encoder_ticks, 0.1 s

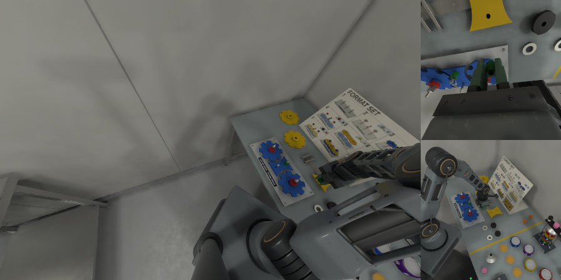R joints 19 27 121 0 32 18, 424 -126 962, 0 0 -100, -61 -79 0, 18. Torso joints 588. Base. Camera -3 204 1600, 43 28 -86, 55 -84 0
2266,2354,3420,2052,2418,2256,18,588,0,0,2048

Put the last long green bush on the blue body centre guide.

2174,2326,3466,2059,2401,2342,8,588,0,0,2048
